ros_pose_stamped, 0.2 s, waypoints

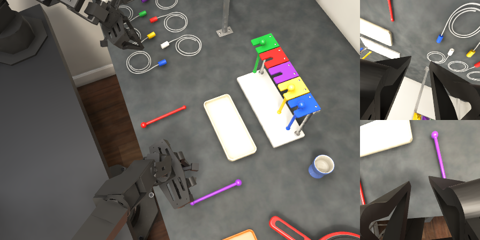R 370 -254 100, 42 4 -90, -5 -100 -7, 30. L 411 117 176, 51 -20 -84, 7 98 -19, 31. Camera 311 -457 831, 13 42 -90, 89 -44 -8
right_pose: {position: {x: 0.3696, y: -0.2538, z: 0.1001}, orientation: {x: -0.975, y: 0.034, z: -0.216, w: 0.027}}
right_gripper: {position: 0.0301}
left_pose: {position: {x: 0.4112, y: 0.1174, z: 0.1759}, orientation: {x: 0.008, y: 0.959, z: -0.099, w: 0.266}}
left_gripper: {position: 0.0305}

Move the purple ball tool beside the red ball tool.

right_pose: {position: {x: 0.3641, y: -0.2915, z: 0.0870}, orientation: {x: -0.976, y: 0.037, z: -0.213, w: 0.027}}
right_gripper: {position: 0.0299}
left_pose: {position: {x: 0.4114, y: 0.1174, z: 0.1758}, orientation: {x: 0.008, y: 0.959, z: -0.099, w: 0.266}}
left_gripper: {position: 0.0304}
